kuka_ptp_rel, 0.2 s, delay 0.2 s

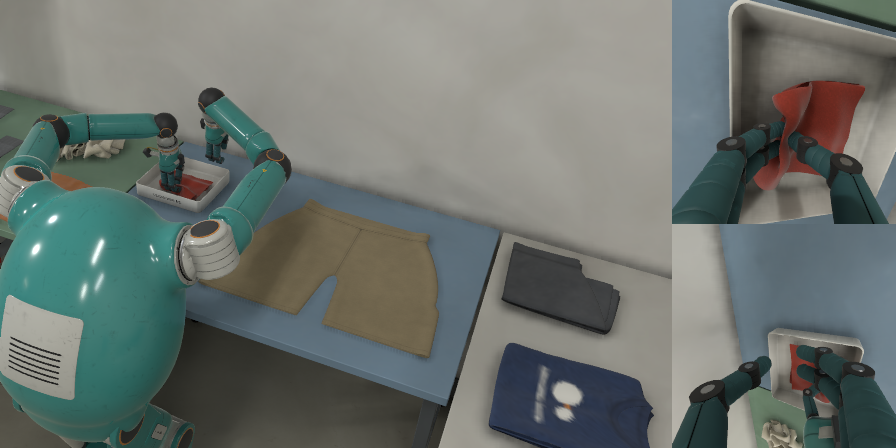R joints 111 29 -65 67 70 -83 -121, 654 39 974, 40 10 -91, -91 -3 -41, 27, tips 0 -22 145, 12 21 146, -12 21 146. L joints 94 53 -69 85 76 -81 -123, 607 169 840, 19 1 -98, 98 5 19, 0, tips 0 11 146, 12 -5 147, -12 -6 147. Torso joints 419. Base. Camera -969 -796 2093, 77 22 -60, 34 -94 9

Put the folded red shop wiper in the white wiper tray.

R: GRIP(27.0)
L: PTP_REL {A1 0.20, A2 -0.19, A3 0.08, A4 -0.60, A5 0.13, A6 -0.12, A7 -0.41}
L: GRIP(34.8)
L: SET_thumb({thumb_x 0.0, thumb_y 3.2, thumb_z -0.2})
L: SET_index({index_x 0.0, index_y -3.5, index_z 0.0})
L: SET_middle({middle_x 0.0, middle_y -3.2, middle_z 0.0})
